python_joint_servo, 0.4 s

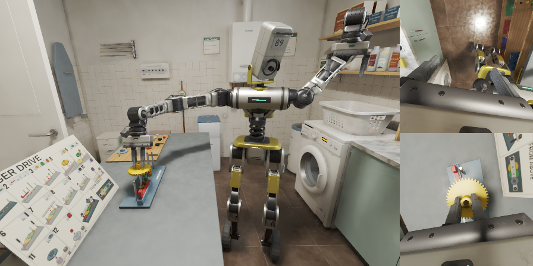R joints 87 49 -82 46 -90 76 -20, 605 -452 139, 28 8 -96, 28 -96 0, 21. L joints 24 141 12 103 149 -110 19, 229 332 466, 0 0 -100, 0 -100 0, 110. Torso joints 463. Base. Camera 1208 17 507, -90 -30 -32, -30 95 -3
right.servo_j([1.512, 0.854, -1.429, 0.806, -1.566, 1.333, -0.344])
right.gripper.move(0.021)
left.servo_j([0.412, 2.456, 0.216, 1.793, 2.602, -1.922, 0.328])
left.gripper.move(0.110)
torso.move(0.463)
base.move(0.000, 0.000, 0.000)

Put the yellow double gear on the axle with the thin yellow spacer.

right.servo_j([1.499, 0.862, -1.428, 0.818, -1.565, 1.320, -0.341])
right.gripper.move(0.000)
